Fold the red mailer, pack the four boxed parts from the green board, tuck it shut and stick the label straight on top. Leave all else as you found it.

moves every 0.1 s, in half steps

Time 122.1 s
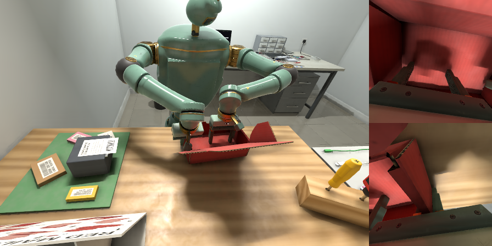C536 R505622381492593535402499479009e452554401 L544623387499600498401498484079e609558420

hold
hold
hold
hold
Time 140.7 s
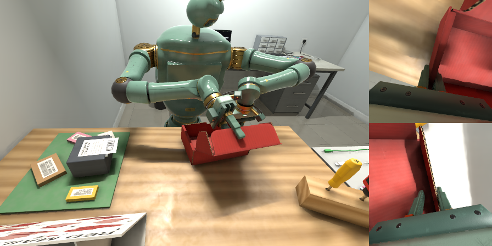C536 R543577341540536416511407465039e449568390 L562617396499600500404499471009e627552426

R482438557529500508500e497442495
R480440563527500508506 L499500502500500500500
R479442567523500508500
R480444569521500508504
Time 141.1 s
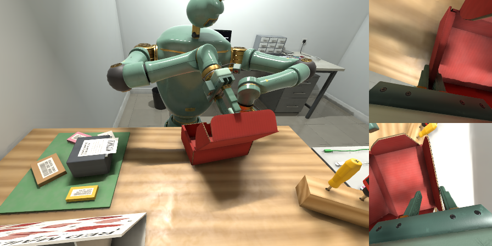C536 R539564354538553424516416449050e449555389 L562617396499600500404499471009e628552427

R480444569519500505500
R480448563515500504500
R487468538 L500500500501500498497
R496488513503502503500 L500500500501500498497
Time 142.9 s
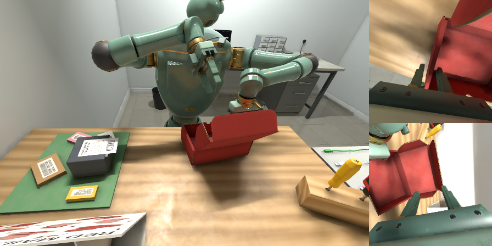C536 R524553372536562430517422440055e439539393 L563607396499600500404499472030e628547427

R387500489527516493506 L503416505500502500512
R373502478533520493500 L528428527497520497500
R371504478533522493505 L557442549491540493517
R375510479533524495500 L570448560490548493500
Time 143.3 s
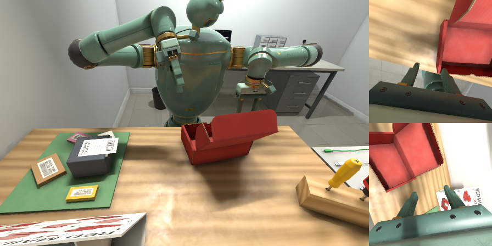C536 R497554367530575441501438422066e416541401 L571592403501600494400501491055e633538436

R373520478532524497505e417524549 L572450562490550491512
R372530476530524496500 L570450561491550489500
R374536477530526498505 L570450561491548489513
R375536479530526498500 L572450562491548487500
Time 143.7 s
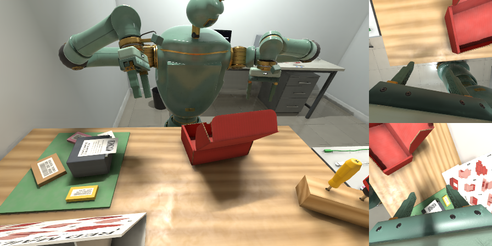C536 R469561362523586455484457411076e399546412 L586581416504599484404509528080e645539457

R375538479529526500505 L569454557494546486500
R373538478529528502500 L542472535496528491500
R373538478529528502505 L513490512
R374540477526528503500
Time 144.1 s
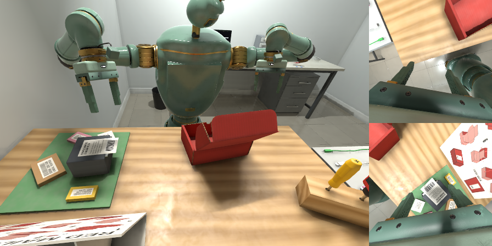C536 R441570358516594470466477409086e390550422 L594576422506598480411515543080e649543470

R373540478526530505505 L500500500
R377544480524530505500
R383552481523528507505
R383560479523526508500
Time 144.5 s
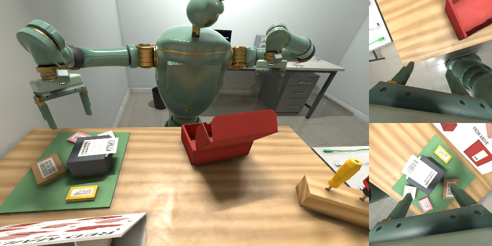C536 R415580354508599486448492415096e388552425 L594576422507598480411515543080e649542470

R385564480521526508504
R387566480520528510500
R395560483518526511500
R436538490510516507500
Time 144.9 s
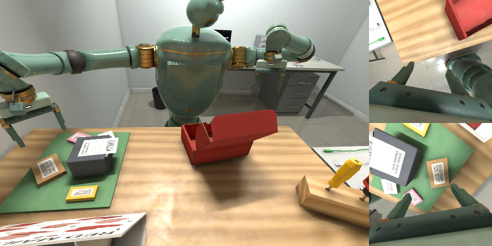C536 R392594350501600500433501426100e391555421 L594576422507598480411515543080e649542470

R478512498
hold
hold
hold
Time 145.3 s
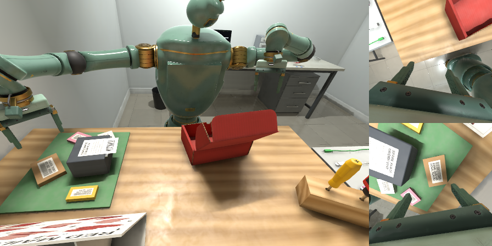C536 R391594350500600500432500427100e391555421 L594576422507598480411515543080e649542469

B504500499
B509499496
B513499494
R498502499 B516499493
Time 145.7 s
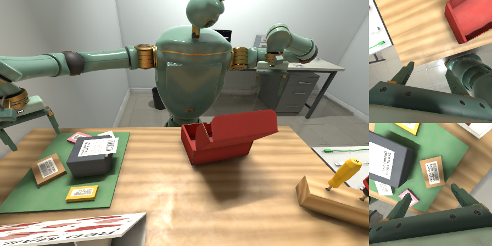C536 R389594347500600500431500428100e390555418 L593576416507598480412515544080e649542465

B516499493
B513499494
B508500497
hold
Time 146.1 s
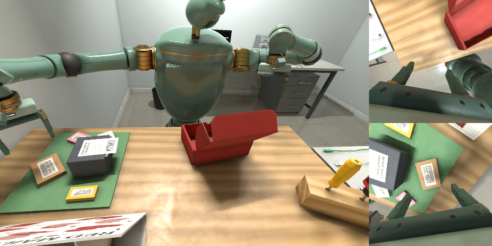C536 R387594344500600500430500428100e389555415 L592576410506598480412515546080e649542457

hold
hold
hold
hold
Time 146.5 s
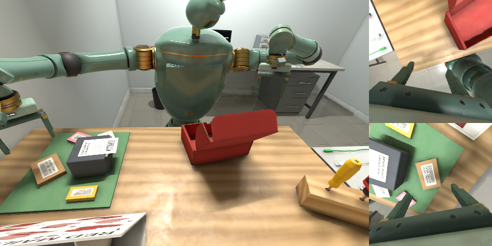C536 R387594344500600500430500428100e389555415 L592576410506598480412515546080e649542457

hold
R499544504
R498588506
R497602503
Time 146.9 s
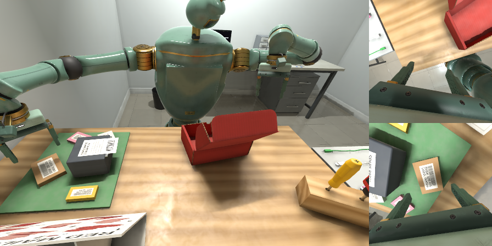C536 R387607345500600500430500428100e388559416 L592576411506598480412515546080e649542457

R499592502
R499572502
R499548502
R500524500
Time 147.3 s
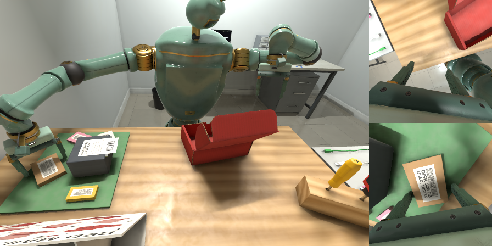C536 R387621345500600500430500428100e388565417 L592576411506598480412515546080e649542457

hold
hold
R501498502500500500461
hold
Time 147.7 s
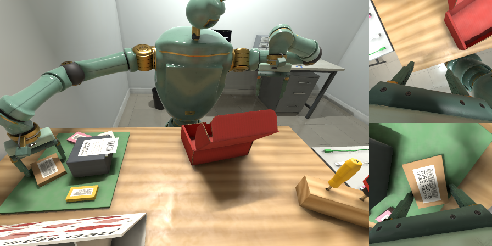C536 R387621345500600500430500428077e388565417 L592576411506598480412515546080e649542457

hold
hold
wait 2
R500454500
R500410500
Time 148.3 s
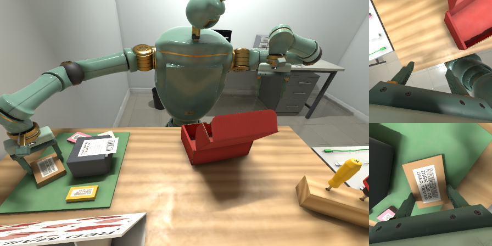C536 R387618345500600500430500428075e388564417 L592576410506598480412515546080e649542457

R503392503
R512398508500502500500
R541416516500506500500
R573440527502510501500
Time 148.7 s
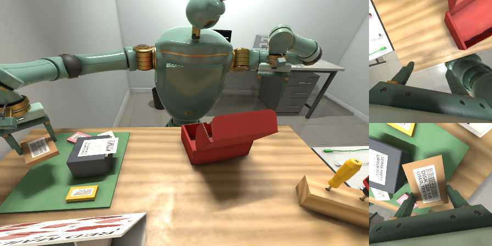C536 R391597346500600499429499430075e388557418 L592576411506598480412515546080e649542457

R600466537502514501500
R615488541501516498500
R621498543501516496500
R622500545503516497500
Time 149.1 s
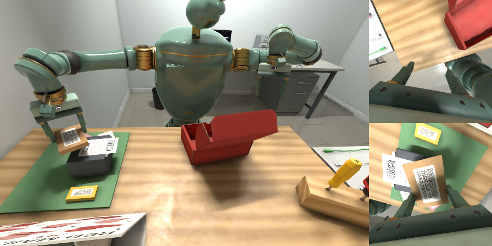C536 R415593354499600499421499439075e387555419 L592576411506598480412515546080e649542457

R624500546502518499500
R624498546502518499500
R622498545501516498500e526476466
R622500545501516498500e535476458
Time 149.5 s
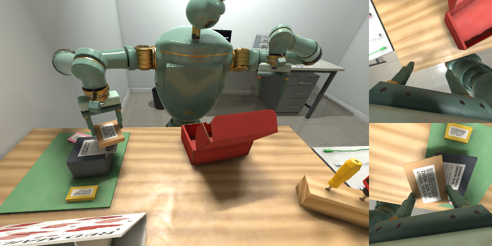C536 R442593363499600500414499449075e391552413 L592576411506598480412515546080e649542457

R624500546501518498500
R624500546501518498500
R622498545501516498500
R622498545501516498500
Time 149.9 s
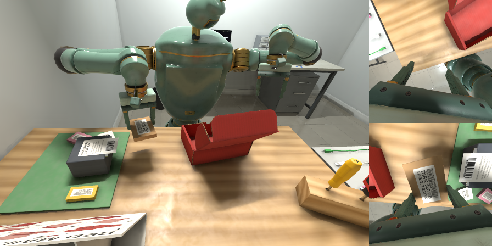C536 R468594373499600499408499461075e402546401 L592576411506598480412515546080e649542457

R622500545502516499500
R623500541501514498500
R625504536501510498500e608486450
R627508530501506498500e614494456
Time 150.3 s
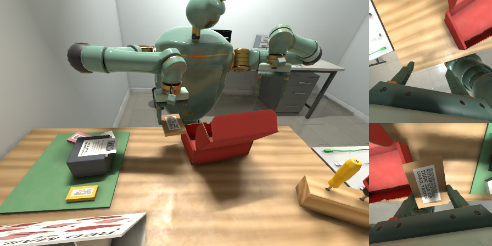C536 R495595381499600500404499471075e424541389 L592576411506598480412515546080e649542457

R628510526e620494465
R626512523e626500475
R627512522e623508485
R627512522
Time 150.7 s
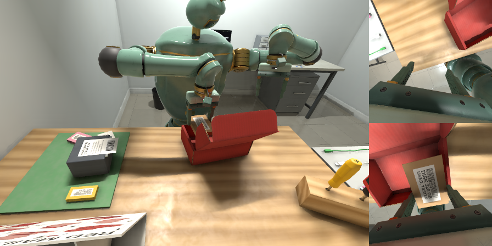C536 R523597385499600501404499472075e451541383 L592576411506598480412515546080e649542457

R629512522
R619512521
R575508515
R526502505
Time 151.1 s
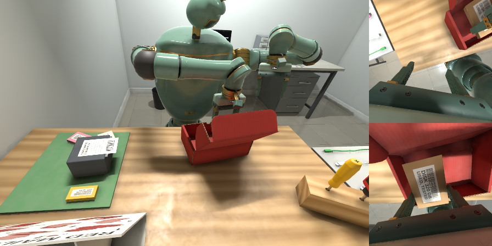C536 R546600389499600500404499472075e474542386 L593576411506598480412515546080e649542457

hold
hold
R501498502
hold
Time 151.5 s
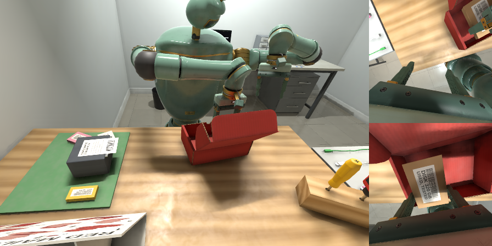C536 R546600389500600500404500472075e474542386 L592576411506598480412515546080e649542457

hold
hold
R502538494
R503578488
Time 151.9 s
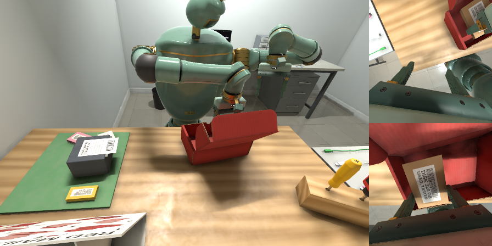C536 R547606388500600500404500472075e474544386 L592576411506598480412515546080e649542457

R503590490e504570493
R501582496
R499558502498502499500
R499534502
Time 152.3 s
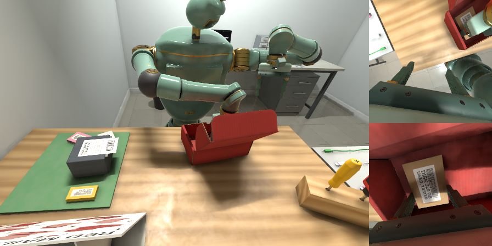C536 R547622387500600500404500473075e475557385 L592576411506598480412515546080e649542457

R499514502
R500504500500500500511
hold
hold
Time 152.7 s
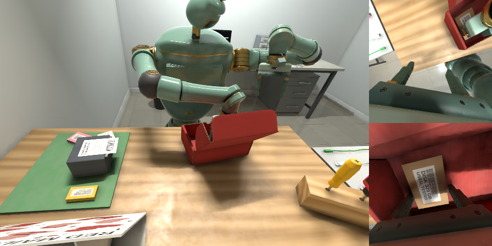C536 R547623387500600500404500473086e475558385 L592576411506598480412515546080e649542457

hold
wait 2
R499458502
R499416504
R497398510
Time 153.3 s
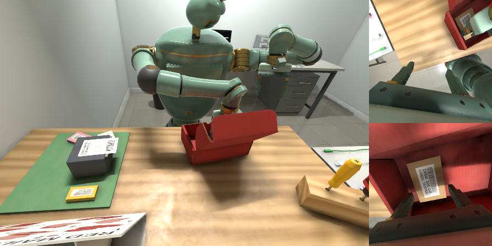C536 R547614387500600500404500473086e475552385 L592576411506598480412515546080e649542457

R489398516
R452416509
R413440498500498500497e415464491
R387468487
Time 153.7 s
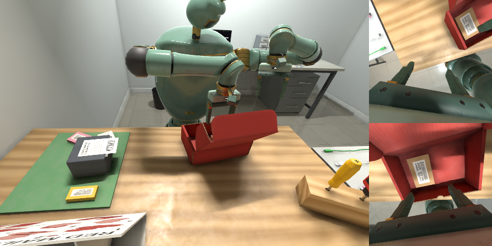C536 R537596389501600499404500472083e464539385 L593576411506598480412515546080e649542457

R377488480
R376496477
R374498477501500502496e378510513
R373498478501498502500e377516523
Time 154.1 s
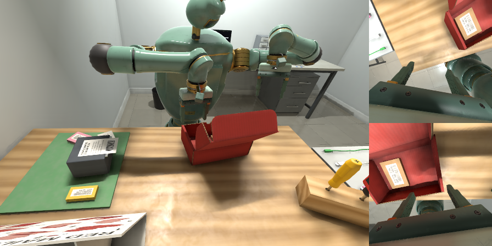C536 R510594384501600500404501472079e437540385 L592576411506598480412515546080e649542457

R373498480501494502500e380516535
R373500485501486502500e386520544
R374500491499476502500e391524554
R373500495499470502500e392530565
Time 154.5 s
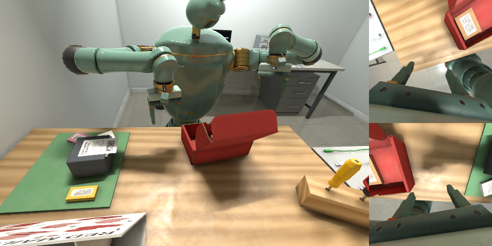C536 R483594381501600500408501462079e411544395 L592576411506598480412515546080e649542457

R371502499501466502500e400530573
R371502499501464502500
R372500497499464502500
R371500499499464502500
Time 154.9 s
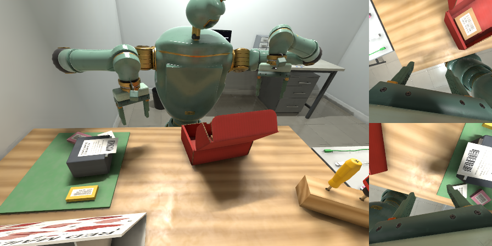C536 R455594380501600500421501439079e391551413 L592576411506598480412515546080e649543457

R371502499499464502500
R371502499499464502500
R374500497499464502500
R372500497499464502500
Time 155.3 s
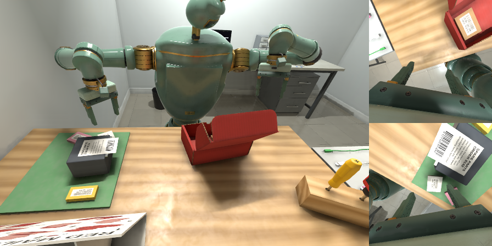C536 R427594380501600500440501420079e380555433 L592576411506598480412515546080e649542457

R371502499499464504500
R371502499499464504500
R380500499499468502500
R425500500501480502500
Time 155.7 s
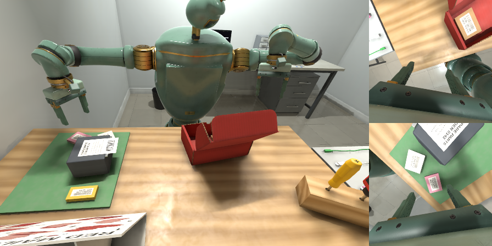C536 R400594380501600500463500407079e376556446 L592576411506598480412515546080e649542457

R473500501
R496500501
hold
hold
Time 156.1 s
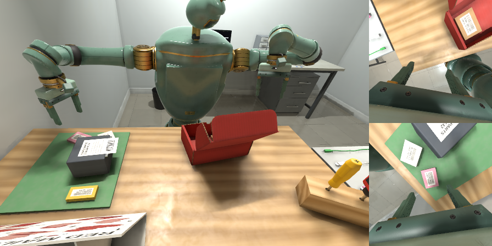C536 R397594380500600500466500406079e376556447 L592576411506598480412515546080e649542457

hold
hold
R499544502
R499588504
R497602503
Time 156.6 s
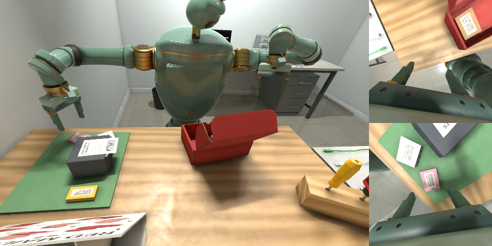C536 R397604380500600501466501406079e376556449 L592576411506598480412515546080e649542457

R498594501
R499574502
R501550502498500499500
R500526500
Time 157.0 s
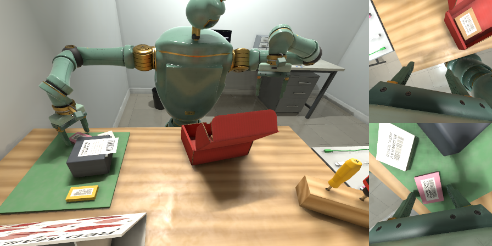C536 R396620380500600501466501406079e376557449 L592576411506598480412515546080e649542457

hold
R499500502
hold
R499500502500500500463
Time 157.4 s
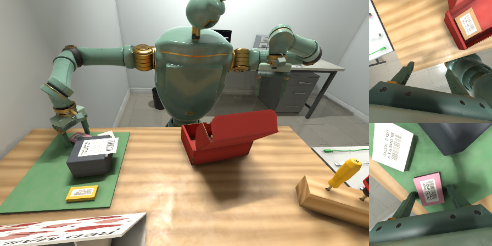C536 R396621380500600500466500406079e376557449 L592576411506598480412515546080e649542457

hold
R500498500
hold
hold
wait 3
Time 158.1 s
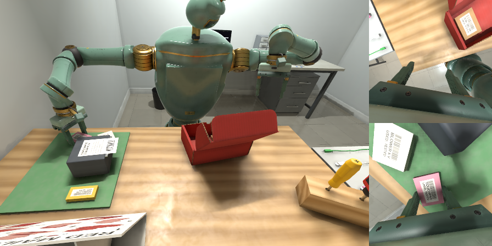C536 R396621380500600500466500406054e376557449 L592576411506598480412515546080e649542457

R502454501
R502410501
R504392501
R514398502500504500500
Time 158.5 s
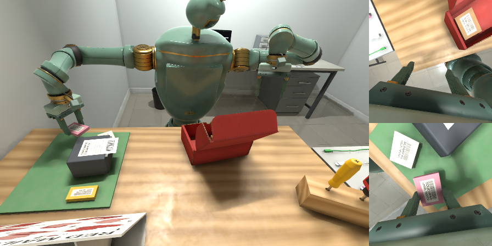C536 R397606380500600500466500406054e376556449 L592576411506598480412515546080e649542457

R548420501502514501500
R584444503502524501500
R612472503502530501500
R626492503501534498500e517494432
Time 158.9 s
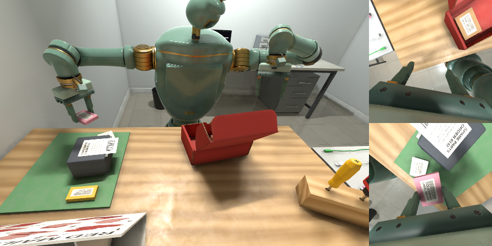C536 R413593380499600500451499413054e378556441 L592576411506598480412515546080e649542457

R632500504501536498500e523488427
R634498505501538498500
R634500505501538498500
R632500504501536498500
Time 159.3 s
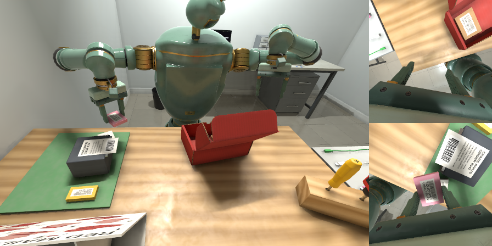C536 R442593380499600500429499430054e385553422 L592576411506598480412515546080e649542457

R632500504501536498500
R634500505501538498500
R634500505501538498500
R632500502501536498500
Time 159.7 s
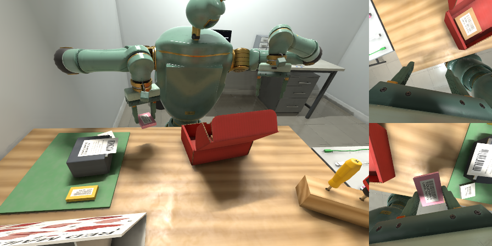C536 R471594381499600500412499452054e402547401 L592576411506598480412515546080e649542457

R632502504501534498500
R633506507499528498500
R631514506499518498500
R631520506e622506458
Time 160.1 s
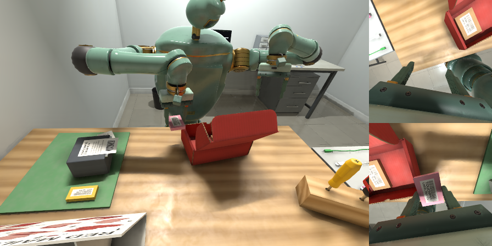C536 R499596381499600500404499471054e428542388 L592576411507598480412515546080e649542457

R631522508499504498500e621516468
R623522508
R575514507
R526504503
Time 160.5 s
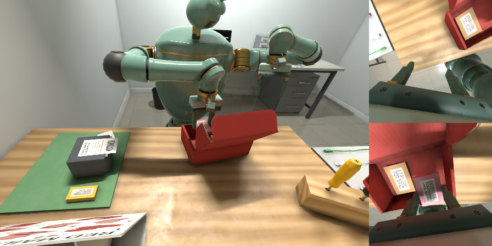C536 R523600382498600500404499473054e451544383 L593576411506598480412515546080e649542457

hold
hold
R504540495
R505580491
